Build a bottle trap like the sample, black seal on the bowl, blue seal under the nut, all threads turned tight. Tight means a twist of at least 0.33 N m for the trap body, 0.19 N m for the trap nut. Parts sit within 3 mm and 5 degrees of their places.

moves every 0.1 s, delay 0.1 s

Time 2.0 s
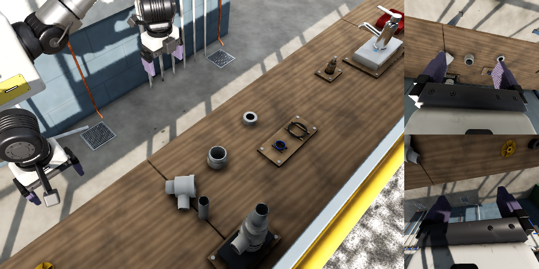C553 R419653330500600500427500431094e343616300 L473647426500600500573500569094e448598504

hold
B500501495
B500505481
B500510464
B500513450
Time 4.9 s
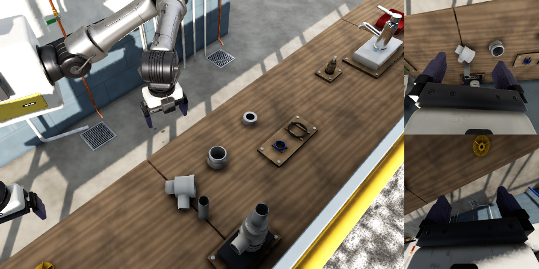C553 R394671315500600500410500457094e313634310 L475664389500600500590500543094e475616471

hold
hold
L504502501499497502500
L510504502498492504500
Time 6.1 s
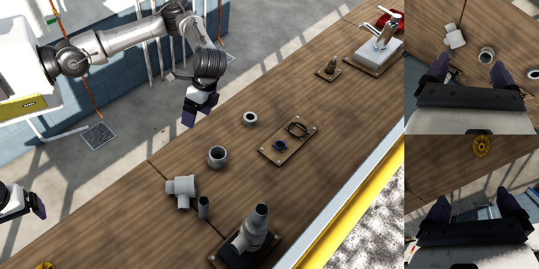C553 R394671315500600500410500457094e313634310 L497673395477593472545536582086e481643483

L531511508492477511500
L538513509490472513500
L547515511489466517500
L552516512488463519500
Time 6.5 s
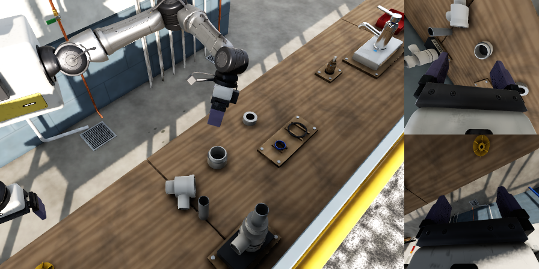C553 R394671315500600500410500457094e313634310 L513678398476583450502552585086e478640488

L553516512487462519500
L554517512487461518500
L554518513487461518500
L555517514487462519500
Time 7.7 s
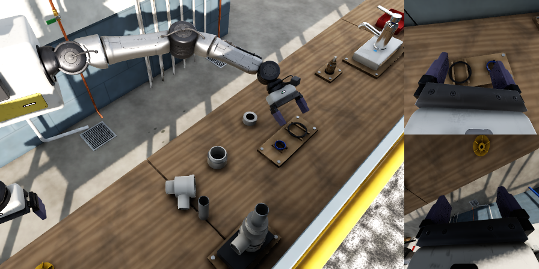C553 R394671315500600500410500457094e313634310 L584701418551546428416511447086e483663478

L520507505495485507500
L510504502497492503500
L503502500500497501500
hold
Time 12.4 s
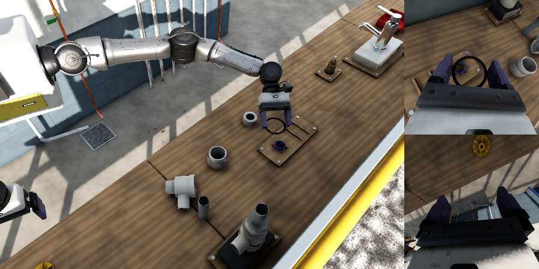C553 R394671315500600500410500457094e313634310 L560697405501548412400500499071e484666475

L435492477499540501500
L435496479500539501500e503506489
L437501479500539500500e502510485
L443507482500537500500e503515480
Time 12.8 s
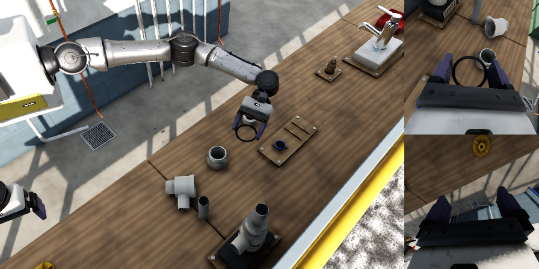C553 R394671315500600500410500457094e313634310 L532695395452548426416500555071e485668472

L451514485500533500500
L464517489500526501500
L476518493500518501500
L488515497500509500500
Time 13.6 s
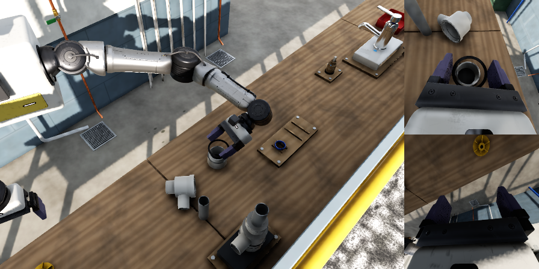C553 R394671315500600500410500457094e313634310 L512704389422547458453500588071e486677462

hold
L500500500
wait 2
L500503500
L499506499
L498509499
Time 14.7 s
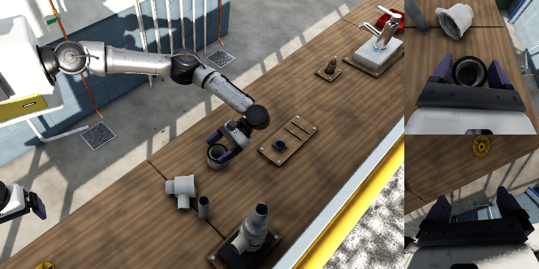C553 R394671315500600500410500457094e313634310 L511710389423548458453500588071e485679461

L500510500
L500509500
L500508500
L500508500500500500500
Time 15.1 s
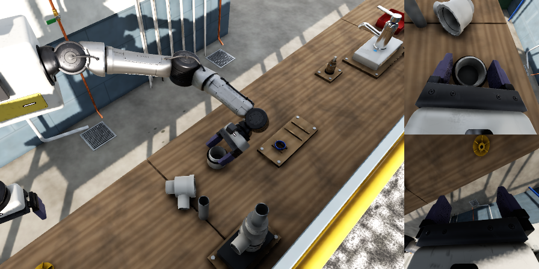C553 R394671315500600500410500457094e313634310 L511713389423547458453501588071e485681461

L499509500
hold
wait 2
L499503500501500500510
L500501500500500500507
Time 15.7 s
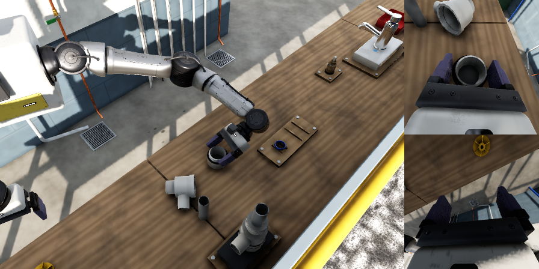C553 R395671315500600500410500457094e313634310 L511714389422547458453501588071e485681460

L500500500
hold
hold
L500499500
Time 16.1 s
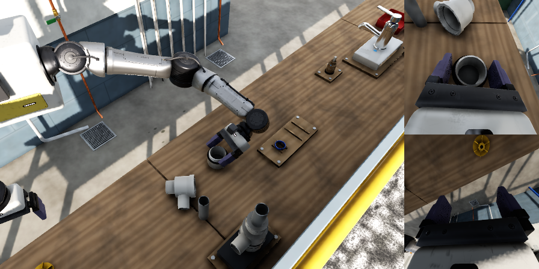C553 R394671315500600500410500457094e313634310 L511714389422547458453501588078e485681460

L499497500
L499494500
L498494499501500500500
L498494499
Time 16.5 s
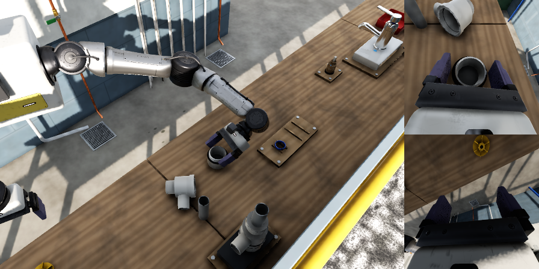C553 R394671315500600500410500457094e313634310 L511713388422547458453501588078e485681460

hold
hold
L500500500500500501460
L500500500500500501460
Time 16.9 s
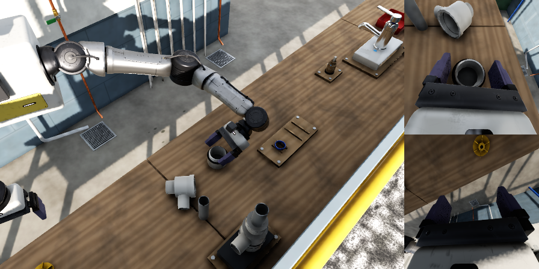C553 R394671315500600500410500457094e313634310 L510711388422547458453500588078e485680461

L500500500500500500460
L500500500500500500460
L500500500500500500460
L500500500500500500490
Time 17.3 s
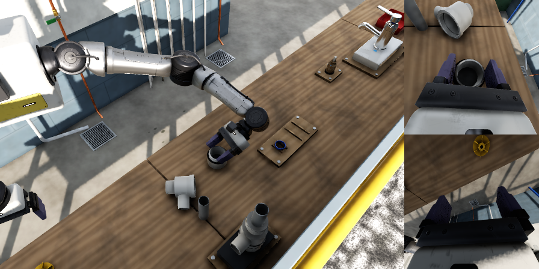C553 R394671315500600500410500457094e313634310 L510711388422547458453500588060e485680461

L500500500500500500490
L500500500500500500490
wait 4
L500496500
L499491499
L497483497500499499500
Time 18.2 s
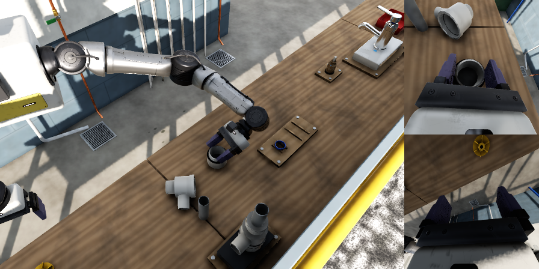C553 R394671315500600500410500457094e313634310 L510710388422547458453500588059e485680461

L493475495500497499500
L486467490500493499500
R500500500501500500500 L478463484500490498500
R501499501504501497500 L469462478498488498500
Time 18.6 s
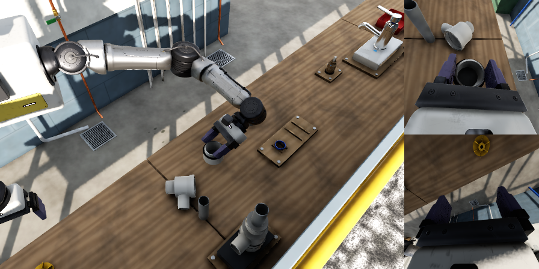C553 R394671315500600500410500457094e313634310 L505698385426548453446501584059e485675466

R503498501509502493500 L463463473497486500500
R505497502517503488500 L459464470495485502500
R507494503525504483500 L458465470494485503500
R509491503531506478500 L457466469492486505500
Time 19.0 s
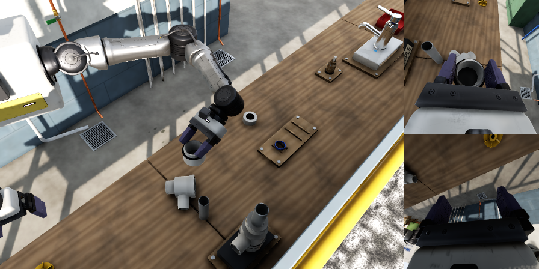C553 R396670316514597519410520463094e310638308 L489682373438546436430504571059e484664476

R510489503535507475500 L456467469491487507500
R510488503537507474500 L455468469490488509500
R510487503537507474500e484552498 L455468468488489511500
R510486502537507474500e488553502 L455468468487491513500
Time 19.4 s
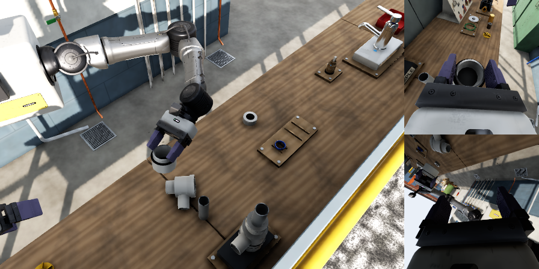C553 R400664317549563560424564495094e302657304 L470668359447530420417504556059e484661477

R509484500538507474500 L454469468487492515500e505520474
R508484499538507474500 L454470468487494518500e506520468
R507485499536507474500 L455471468486495519500
R505488498530506479500 L458474472487497519500
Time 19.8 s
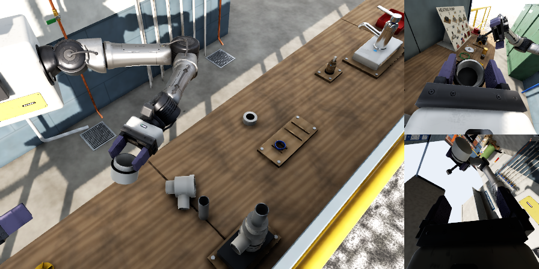C553 R404658317569501572454578543094e299681307 L450655345453502412412493547059e486669467

R504489498524504483500 L461477475488500518500
R503491498520503486500 L462480475489501518500
R502494498515503489500 L458481472489502521500e499508446
R501496499510502493500 L457485471489503522500e493522440
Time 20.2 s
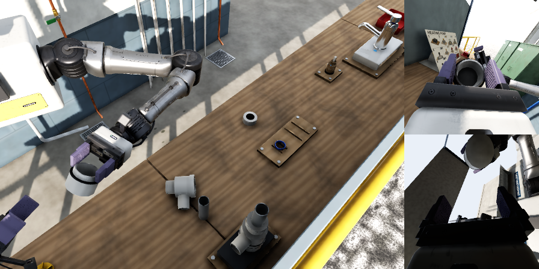C553 R405653316569460561476566571094e303702315 L433645334457473414416477549059e488670449

L461493472491503519500e487530443
R500500499 L467499476493502514500
L475505481496501508500
L482508485498501503500
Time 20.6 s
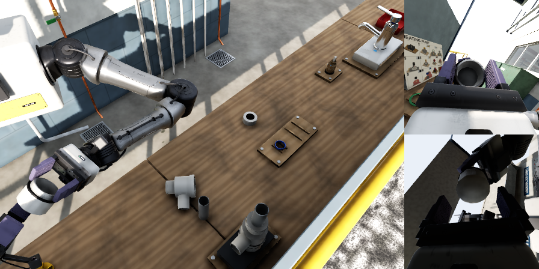C553 R406653315567453557479562575094e305706318 L416642322464452420426463556059e483681424

L486509488500501501500
L489508491
L492505494
L496503497
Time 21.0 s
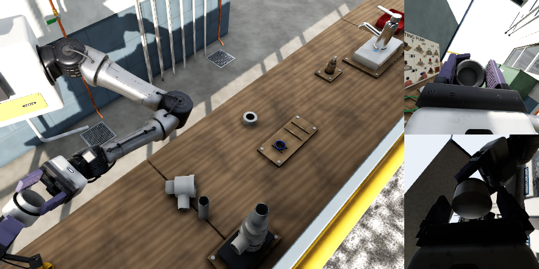C553 R406653315567453557479562575094e305706318 L410646317464451421427462557059e479686416

L499502499
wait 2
R500500500500500500460
R500500500500500500460
R500500500500500500460
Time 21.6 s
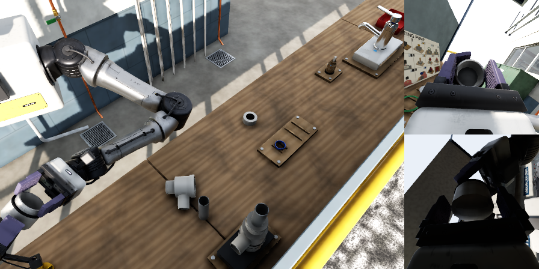C553 R406653315567453557479562575094e305706318 L410647317464451421427462557059e478687415

hold
hold
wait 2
R500500500500500500460
R500500500500500500460
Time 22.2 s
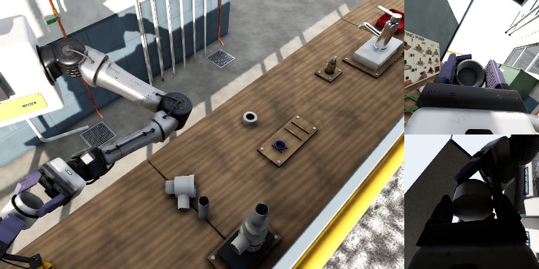C553 R406653315567453557479562575075e305706318 L410647317464451421427462557059e478687415

R500500500500500500460
R500499500500500500490
R500499500500500500490
R500500500500500500490
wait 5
L500500500500500500513
hold
hold
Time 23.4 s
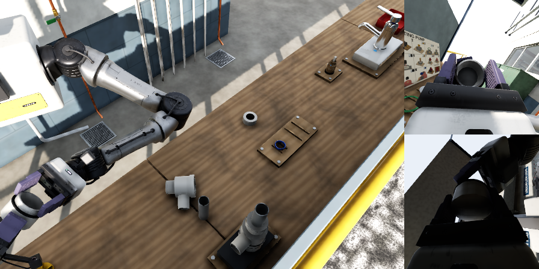C553 R406653315567453557479562575067e305706318 L410647317464451421427462557059e478687415

hold
hold
hold
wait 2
L503498502
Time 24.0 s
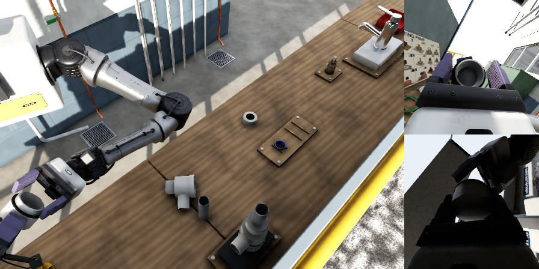C553 R406653315567453557479562575067e305706318 L410647317464451421427462557072e478687415

L506496505500500499500
L512495511502501495500
R500499500500501499500 L518496515505503490490
R501499500499501498500 L523502519509505482500
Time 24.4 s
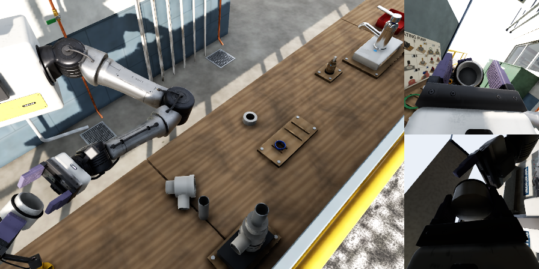C553 R405653315568453557479562575067e305706318 L414645320460455420425465557072e480684418

R501500501497502497500 L526509521512507474500
R501500501495503496500 L527519522514510467500
R500500500494504495500 L527527521516511464500
R499500499493505494500 L527533520517511462500e506475526
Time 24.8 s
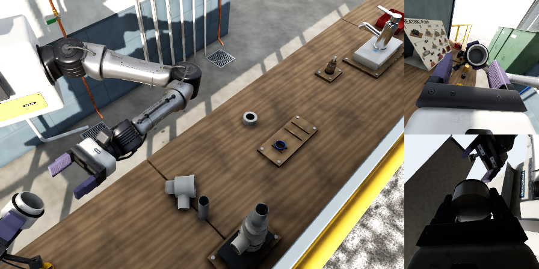C553 R406653316567453557486567572067e306707319 L425651329439492421422487561072e487673436

R500500499493505494500 L528535520518511462500e504473516
R501500500493505494500 L529537520518511462500
R500500500493505494500 L529537520518511462500
R499499500493505495500 L528537520518511462500
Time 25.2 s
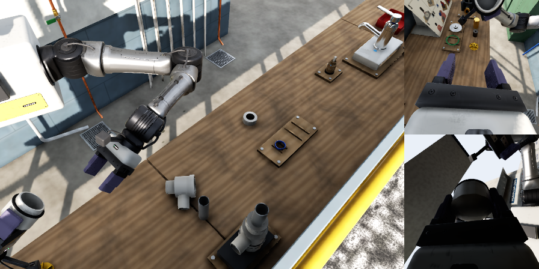C553 R406653315567453557498576565067e307708320 L438666338439547437433511573062e489663444

R500500500493505495500 L529537519518511462500
R500500500493505494500 L530537519517511462500
R500500500493505494500 L531536519517511461500
R500500500493504494500 L531535520518511461500e499491488
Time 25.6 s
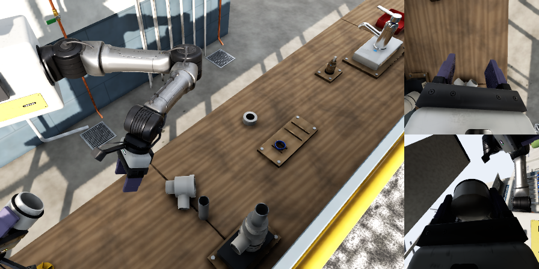C553 R406653315568453557509582556067e308710321 L451682347470588462457523587062e489659441

R500500500493504494500 L531534519518511462500
R500500500493505494500 L531532519517511462500
R500500500494505494500 L531530519517511462500
R500499500494505494500 L527526516516510466500
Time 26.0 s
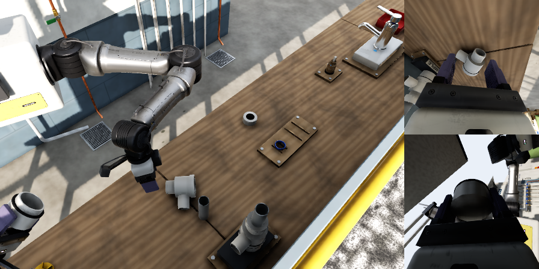C553 R406653315567453557521586546067e309711322 L466696356522597488483515597062e488657437

R500500500493505495500 L523522513513509471500
R500500500493505495500 L516516509509507479500e499502493
R500500500493505494500 L509510506506504487500
R500500500493504494500 L504504503503502494500
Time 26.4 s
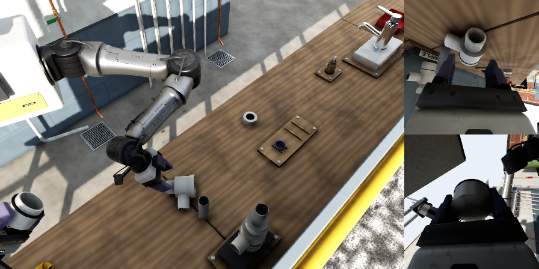C553 R406653315568453557531588535067e310712323 L475705361556583500498502600062e488658433

R500500500493504494500
R500499500495504495500e500500500
R500499500496503497500 L500500500500500500500
hold
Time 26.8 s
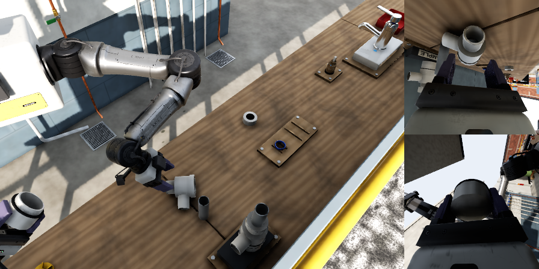C553 R406653315567453557540588525067e311713324 L475705362559581501499500600062e488658432

L500500499
hold
hold
L499505500
L499510500
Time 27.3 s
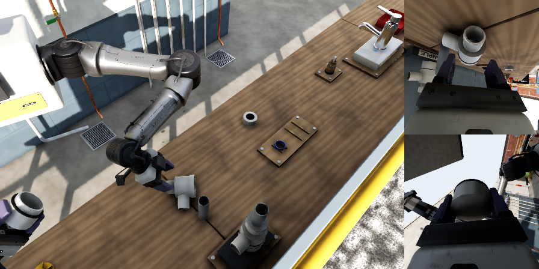C553 R406653315568453557541588524067e311712324 L475705361559581501499500600062e488658432

L499516499500499500500
L499522499
L499525499
L499524499
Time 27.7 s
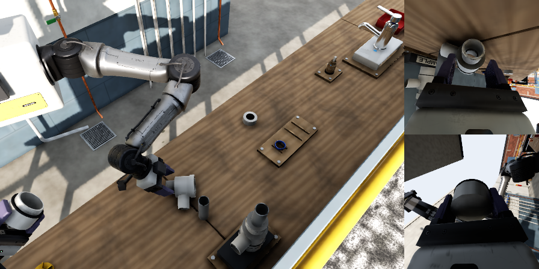C553 R406653315568453557541588524067e311712324 L475713361559581501498500600062e487661431

L500520500
L500516501
L500509500
L500504500
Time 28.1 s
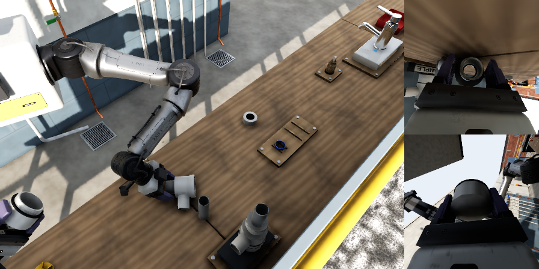C553 R406653315568453557541588524067e311712324 L475722361559581501498500600062e487665430

L500502500e500498499
Le500497499
hold
L500499500500500500460
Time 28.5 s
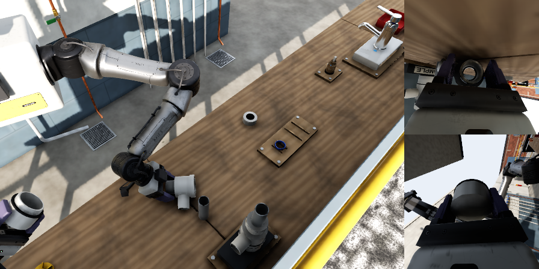C553 R406652315568453557541588524067e311712324 L475722361559581501498500600062e487665430

L500500500500500500460
L500500500500500500460
L500500500500500500460
L500500500500500500460
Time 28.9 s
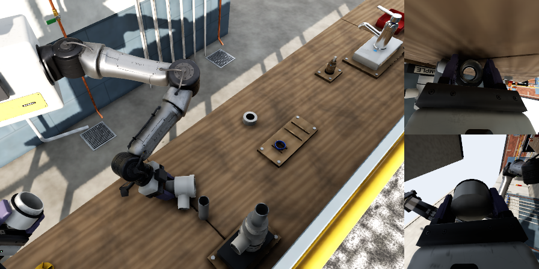C553 R406653315568453557541588524067e311712324 L475722361559581501498500600046e487665430

L500500500500500500460
L500500500500500500490
L500500500500500500490
L500500500500500500490
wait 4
L500496500
L500491500
L499482499502504498500
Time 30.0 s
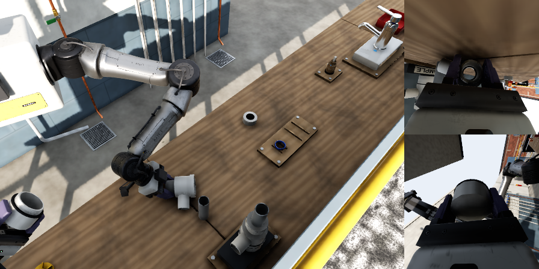C553 R406653315568453557541588524067e311712324 L475722361559581501498500600042e487665430

L498472498505510495500
L496463495509517491500
Re500501500 L493456493512524487500e499477492
L489452491515530484500e498472491
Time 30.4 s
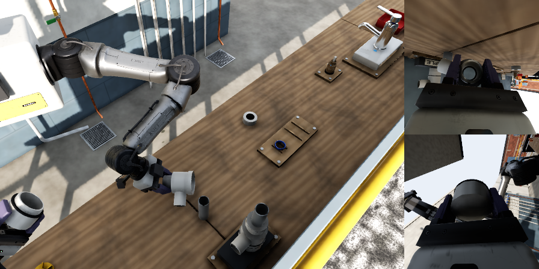C553 R406653315568453557541588524067e311712324 L474710360564576498513492599042e487660429

L486451490517534482500
L483452488518535482500
L481453486518536482500
L479453485518536481500e496469499
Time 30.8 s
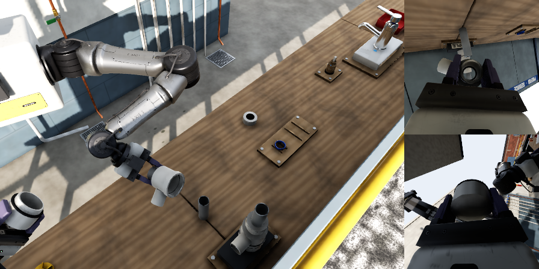C553 R406652315568453557541588524067e311712324 L468689356577561479552461576042e486649426

L478454485518536481500e495468502
L477455485518536482500e495470506
L476456484518536482500e494471508
L474457483518536481500
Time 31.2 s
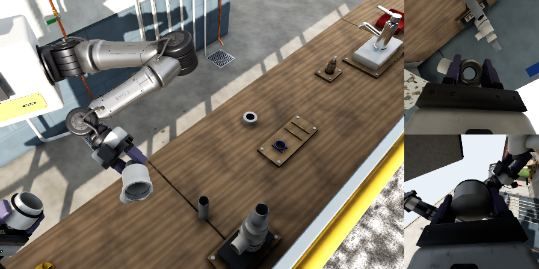C553 R406652315568453557541588524067e311712324 L458669349573549452565429527042e484635427

L472458483518536481500
L470460483518536482500
L469463482518536482500
L469470480517534483500e490478498
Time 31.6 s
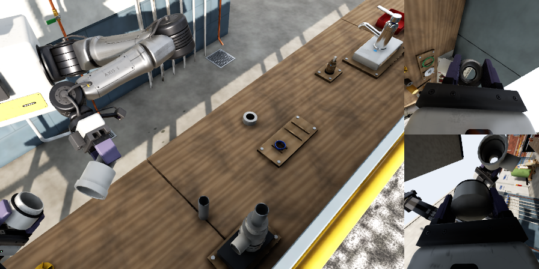C553 R406653315568453557541588524067e311712324 L446650342553548430542414473042e481624430

L468477479515531485500e489479492
L472487482511524488500e490485488
L478495485507516492500e491490487
L485500490504509496500
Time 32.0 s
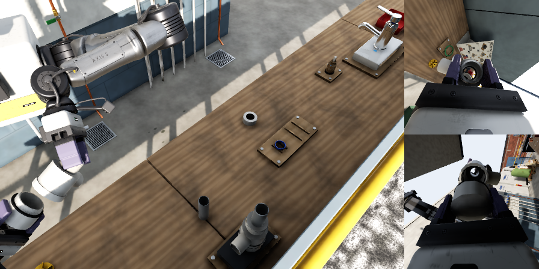C553 R406652315568453557541588524067e311712324 L432640333531555423503418443042e476615427

L492502495
hold
L500501499500500500500
hold
